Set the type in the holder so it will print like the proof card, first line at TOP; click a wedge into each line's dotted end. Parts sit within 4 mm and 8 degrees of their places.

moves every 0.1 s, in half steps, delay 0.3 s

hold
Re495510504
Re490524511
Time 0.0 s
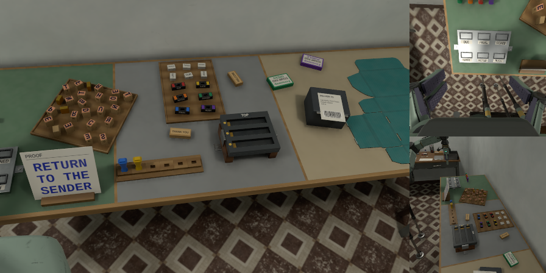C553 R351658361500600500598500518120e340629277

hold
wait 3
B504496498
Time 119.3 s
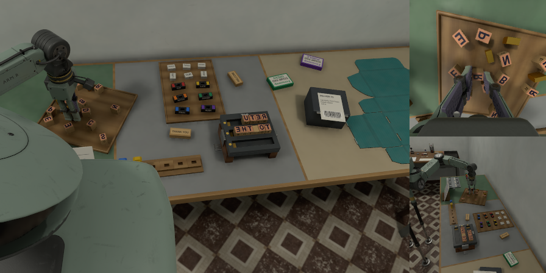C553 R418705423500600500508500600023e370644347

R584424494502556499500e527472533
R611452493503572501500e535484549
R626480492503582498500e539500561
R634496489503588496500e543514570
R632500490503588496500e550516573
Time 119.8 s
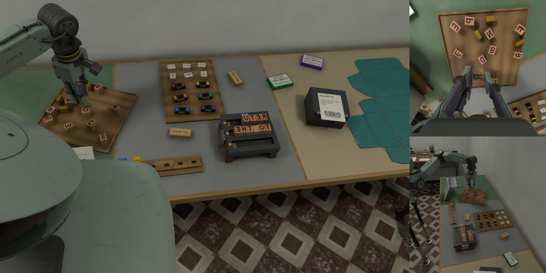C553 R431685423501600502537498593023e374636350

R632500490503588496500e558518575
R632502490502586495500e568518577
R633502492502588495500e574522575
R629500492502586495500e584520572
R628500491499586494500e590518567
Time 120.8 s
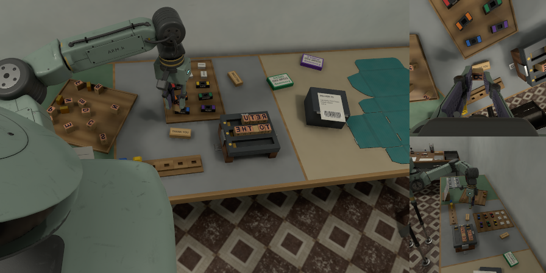C553 R500684418508600496591491460023e410642387

R625502490498584497500e634510519
R611502493498574497500e623506507
R582500495499556498500e596502499
R553502496499536498500e559492495
R522508499502516499500e520486495
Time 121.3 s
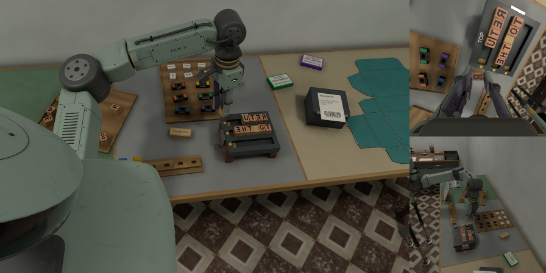C553 R533684415504599488538487408023e444646397

R507516501e501488497
R499520503
R498522501499500498500
R498516501
R498510501
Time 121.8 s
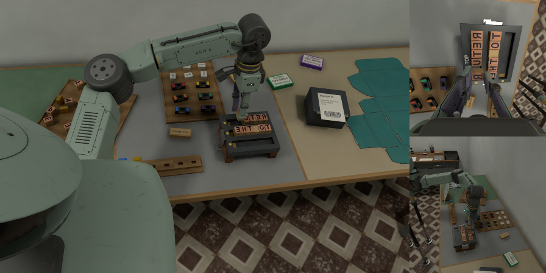C553 R543686415502599487516487402023e458644396

hold
hold
hold
hold
hold
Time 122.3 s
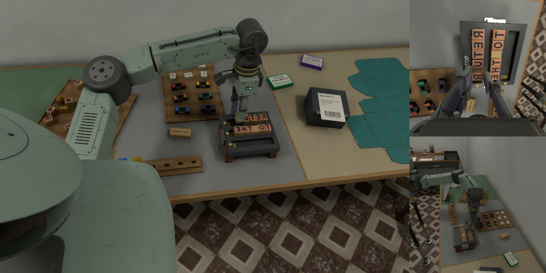C553 R543689415503599486516486402023e457646396

R503500501
R507504501
R507506501
R504508500
R500508500
R500510500503500501500
R500510500505500502500
R502508499513500502500
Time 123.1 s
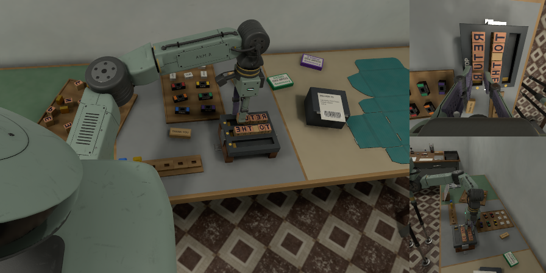C553 R544691415502599486516486402023e458647396

R503508496517500502500
R503508496517500502500
R501508497513500502510
R502504499505500502504
Re499494498
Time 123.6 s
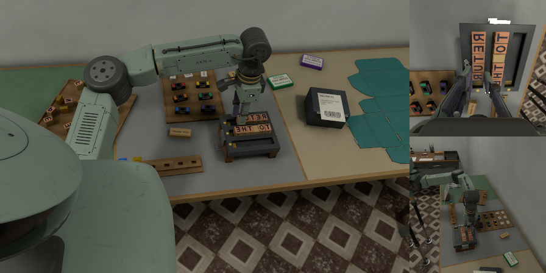C553 R545693414501600496516496401023e457646396

hold
hold
hold
R500488500
R496476500
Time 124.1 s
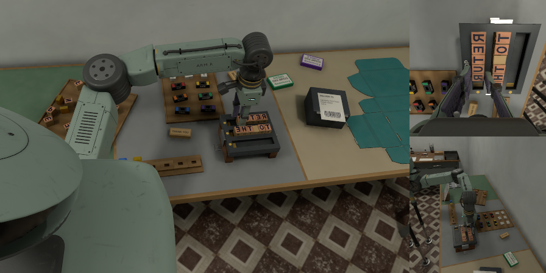C553 R545694414500600500516500401027e457644396

R483464503500494500500
R463464507502488499504
R428476515500478500500e435482498
R398492518500470500500e404490496
R379500522500464500500e389494491
R373500523498462501500e385494482
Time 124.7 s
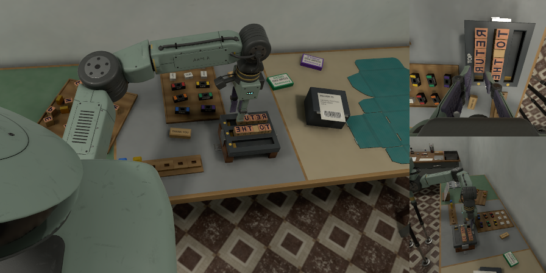C553 R541687415500600500520500402027e454642396

R371500524498462501500e388496476
R370500525498460501500e391498469
R370500525498460501500e396500462
R370500525499462503500e402500456
R371500524501462502500e410504454
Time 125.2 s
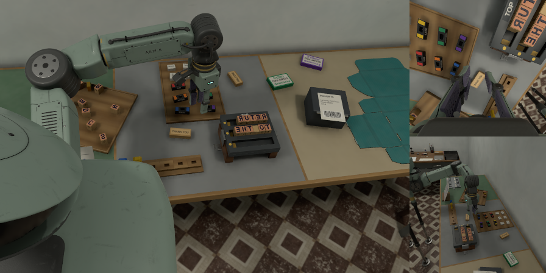C553 R507686421501600500552500415031e420640390

R373500523500462500500e417500450
R371502524498462501500e422502447
R371502524498462501500e432504448
R384512521500464500500e440508451
R401522519501470502500
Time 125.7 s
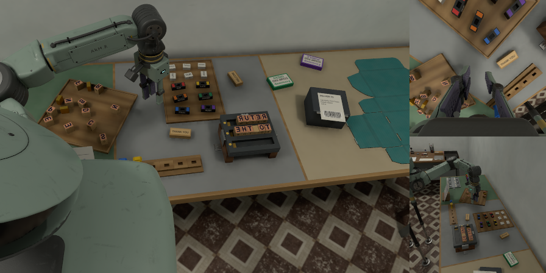C553 R476686426501600501577500436031e400640380

R432538513499480503500
R464548509498490501500
R486550503500496500500
R497544499
R502528499e497506499
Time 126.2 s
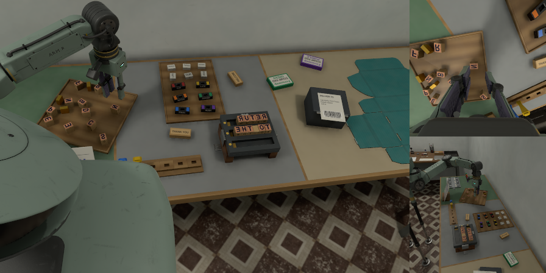C553 R449691431500600500592500460031e385643369

R500516500
R500504500
hold
hold
hold
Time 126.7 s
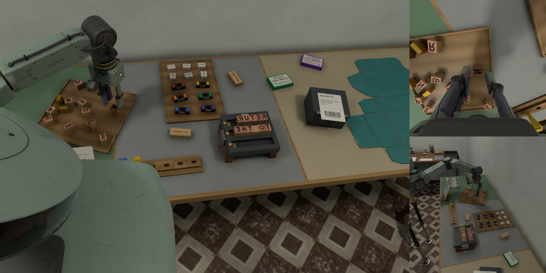C553 R447700432500600500592500462031e383648368

hold
R501508502
R499516503
R499524503
R501524502
R500520500
R500510500500502500488
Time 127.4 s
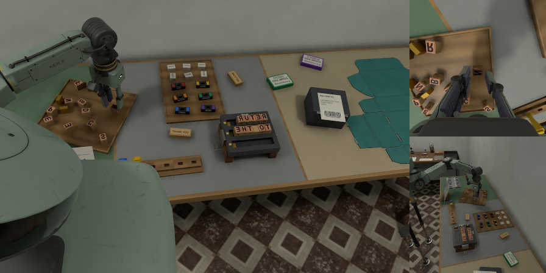C553 R447702432500600500592500462031e383649368

R500506500
R500504500
hold
hold
hold
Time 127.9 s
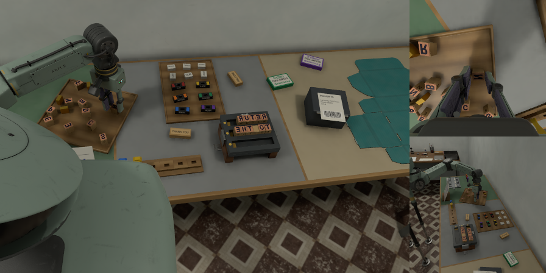C553 R447706432500600500592500461027e383651369

R500502500500500500495
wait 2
R500488500
R502472499
R508440498500502500500e510466501
R523416496500506500500e520452507
R551408490499516498500e534452520
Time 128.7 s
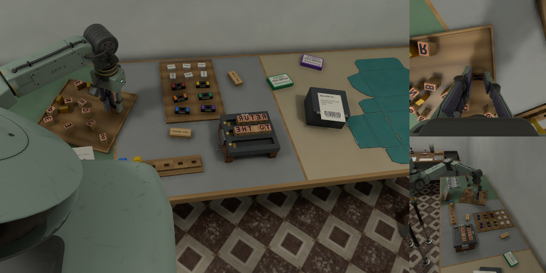C553 R447706432500600500592500461023e383651369

R581422485498524497500e545464532
R603454479496532497500e557480544
R618478478496538497500e566494552
R622496476497540495500e568502551
R626500475496540493500e574504550
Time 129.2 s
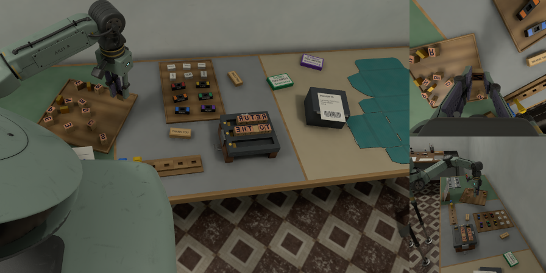C553 R457687430501600500588499452023e389641372

R623500475497538495500e580504549
R625500474495538496500e588506547
R623502475495538496500e595506543
R622502476495540496500e598506537
R622500476496540497500e604506531
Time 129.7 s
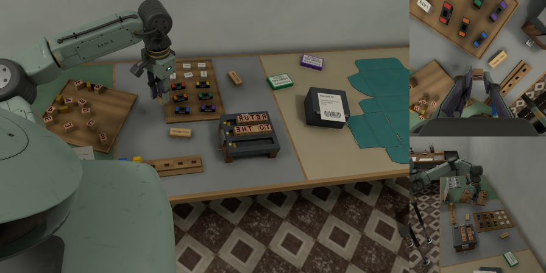C553 R488684424504600495565494425023e408641385

R623500475496538497500e610506525
R615500477496536497500e608506517
R603500479496532497500e599506509
R578502484498524497500e575506504
R548504492499516498500e546504500
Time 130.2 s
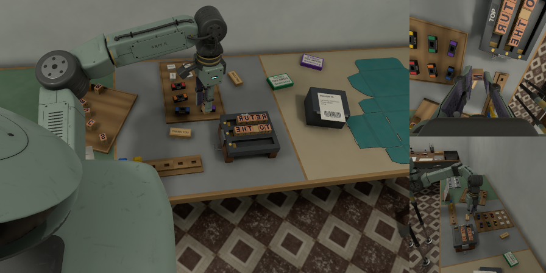C553 R521684417503599489535489407023e436642395

R521508497
R506514499
R500520500
R498522501
R498518501
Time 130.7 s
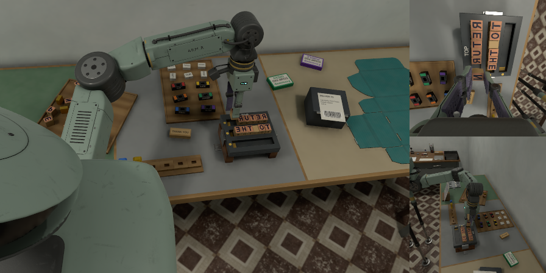C553 R539685414502599486516486402023e453643396

R500510500
hold
hold
hold
hold
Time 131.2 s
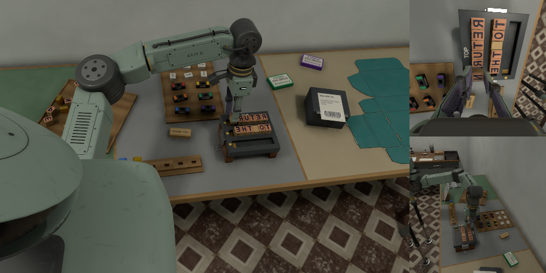C553 R539689414502599486516486402023e453646397

hold
R501502502
R504504503
R505506502
R504508500
R502508499
R500510500502500499500
R500510500506500499500
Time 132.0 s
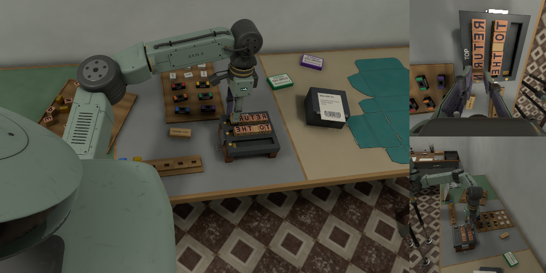C553 R540690414502599486516486402023e453646397

R502508499512500500500
R503508496517500502500
R503508496518500504500e498482497
R503506498513500502510e498486497
R502502499505500502504
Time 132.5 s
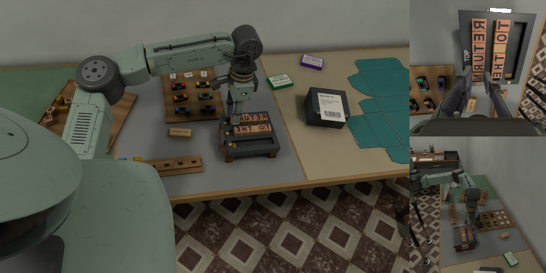C553 R540693414501600494516494401023e452646397

R500502500
hold
hold
hold
R500488500
R497476499500498500500
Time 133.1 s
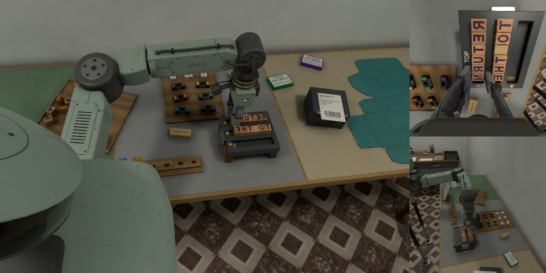C553 R540694413500600500516500401027e452644396

R485466497500484500500
R466466496500466500504
R437478494500440500500e438472491
R413492491500414500500e410472486
R393498489500396500500e393472480
R386498488498388501500e388472471
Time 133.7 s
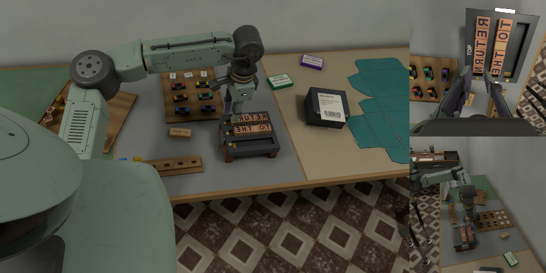C553 R536687413500600500532500405030e446640395

R387500487498388501500e392470462
R387502487498388501500e393490461
R387500487498388501500e397504459
R386500488497388499500e399494446
R384500489500386500500e401500441
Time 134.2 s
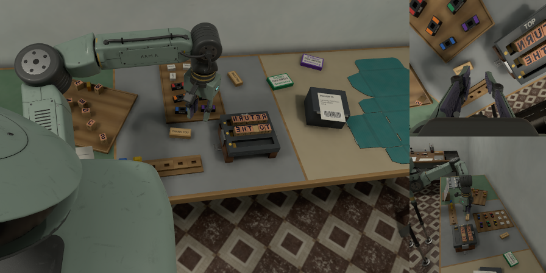C553 R510686410500600501593500463031e423633389

R386500488500386500500e405506436
R388502489498388501500
R384500489498384501500
R387500487498388501500e425494416
R389502486498388501500e429508418
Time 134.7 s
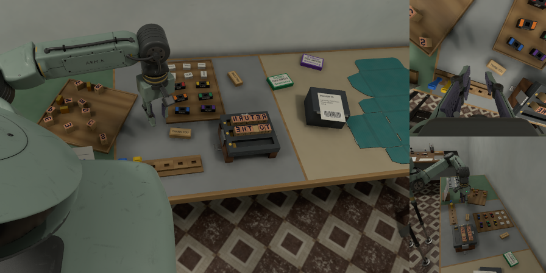C553 R481686407501600501581499559031e396634375

R400512489498400501500
R413522491498412501500
R442536494500440500500
R469548497500470500500
R488550500501488502500
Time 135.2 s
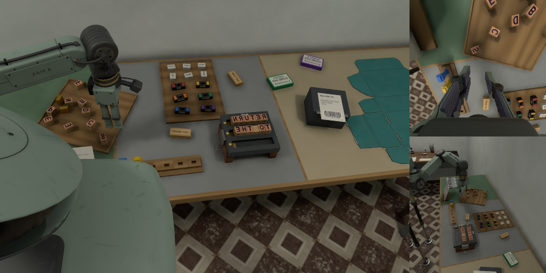C553 R452687404500600500493500600031e377633353

R497544499
R500528500
R500514500
hold
R500502500
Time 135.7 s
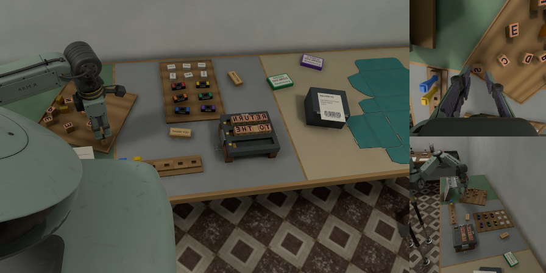C553 R443699403500600500464500593031e372637347

hold
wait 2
R500506500
R501516502e501500502
R501524502
R500524500
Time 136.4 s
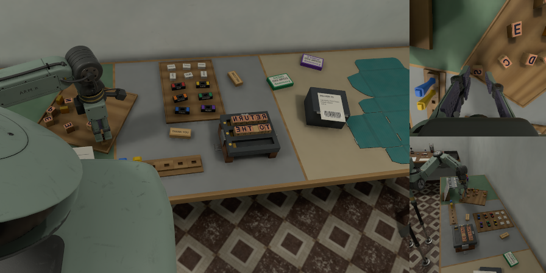C553 R443701403500600501464499593031e372638347

R501518497
R502512499500498500488
R500506500
R498504501
hold
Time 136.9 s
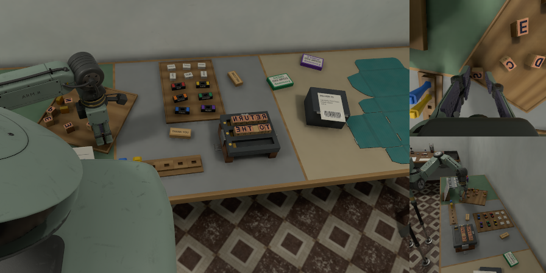C553 R443706402500600500464500593031e371639348

hold
hold
R500502500500500500495
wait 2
R500490500
R503472501500502500500
R509440500500508500500
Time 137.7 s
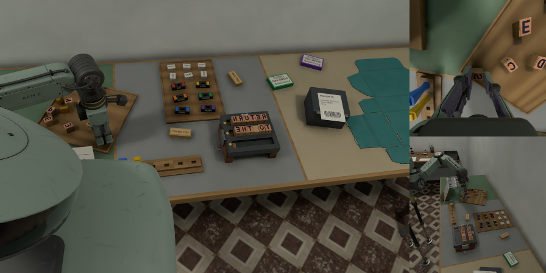C553 R443706403500600501464499593023e371639348

R522416499500518500500
R552410499500540500500e530464529
R581422498500564500500e545472555
R607452495503584501500e557490578
R622478493503596501500e565506592
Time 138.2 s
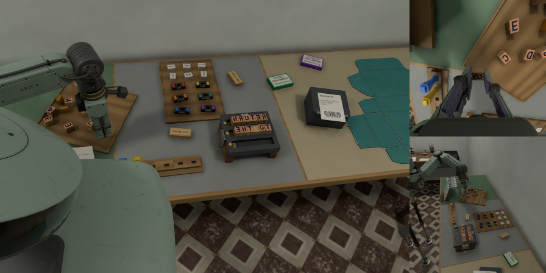C553 R445695403500600501470499595023e373636348

R628496495503602498500e577516597
R631500496503604496500
R630500494503602496500
R630500494503602496500
R627502493503602496500e604522570
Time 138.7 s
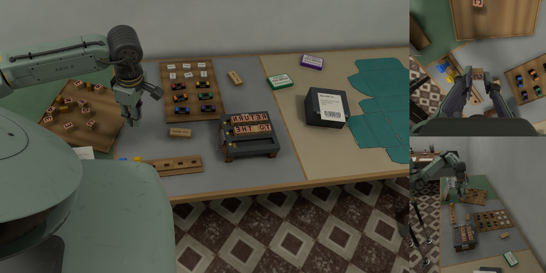C553 R472684402501600502542498591023e388633368

R625502494503600496500e605522561
R625500494502600495500e612524552
R628500495500602496500e619526546
R628500495500600496500e622522535
R625500494500600496500e624524525
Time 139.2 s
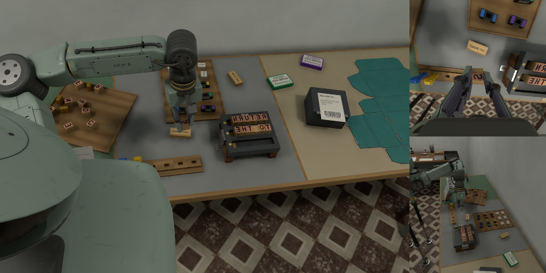C553 R509684400505600500599495512023e421641391

R627500493499602494500e630522515
R626500496497600495500e632516502
R622500496498596497500e637510490
R607502495501586497500e624506481
R580502496501566497500e594504480
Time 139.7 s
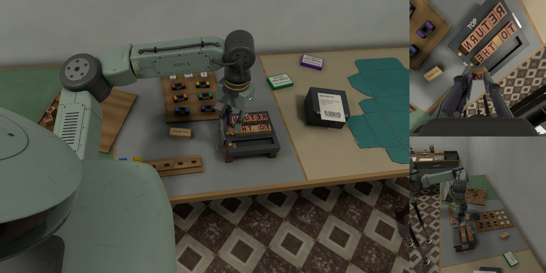C553 R543684398506600492569490428023e456646397

R548502500501540497500e556502485
R522508502501520497500e522506495
R506514503e507506501
R501520502e495508503
R498520501
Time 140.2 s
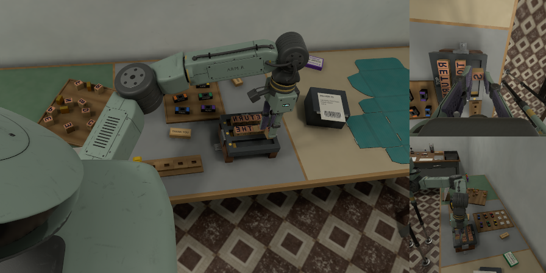C553 R564684397501599489518489402023e476647393

R498516501
R499510503
R500504500
hold
hold
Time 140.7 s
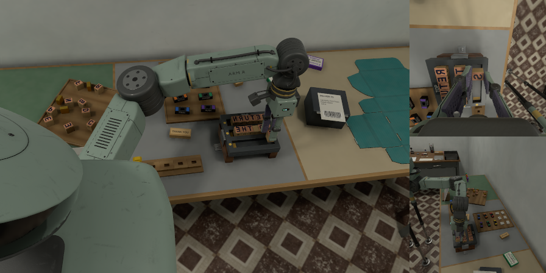C553 R564689398502599489515489402023e476650393

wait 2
R503502501
R504504500
R504506500
R503508501
R501508502
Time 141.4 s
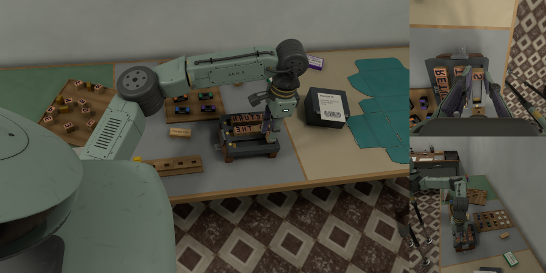C553 R565689398502599489515489402023e476650393

R499508503
R498508501504500500500
R499510498510500501500
R503508496513500502500
R503508498514500504500
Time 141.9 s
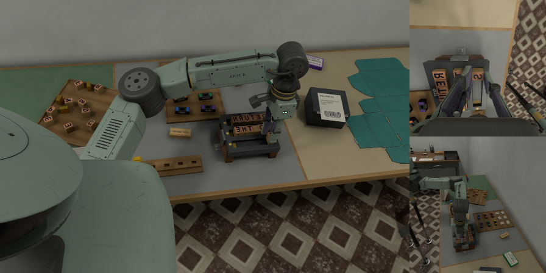C553 R565691398502599489515489402023e477651393

R503506498511500503510
R502504499505500502504
R500502500502500499500
hold
hold
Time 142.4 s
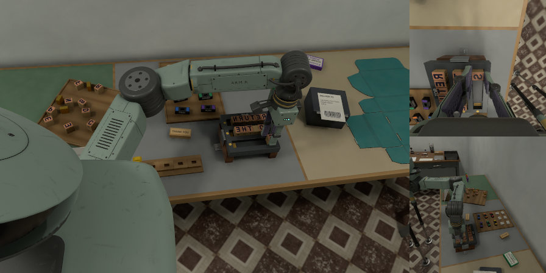C553 R566693397500600499516499401023e477650393

hold
R500488500
R497476499
R482466501500504500500
R462466505500508500504e464474506
